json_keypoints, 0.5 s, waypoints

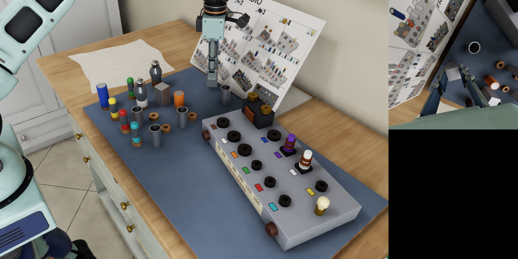R 672 149 89, 0 0 -100, -69 -72 0, 33. Base. Camera 117 -523 600, 44 61 -66, 81 -59 0
{"arm": {"points": [672.1, 149.1, 209.0, 690.5, 167.7, 88.9, 653.9, 129.8, 89.0]}, "base": [0.0, 0.0, 0.000]}

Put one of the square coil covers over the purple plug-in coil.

{"arm": {"points": [670.9, 113.2, 289.0, 678.5, 119.2, 168.9, 663.3, 106.2, 169.0]}, "base": [-0.4, -0.1, 0.000]}
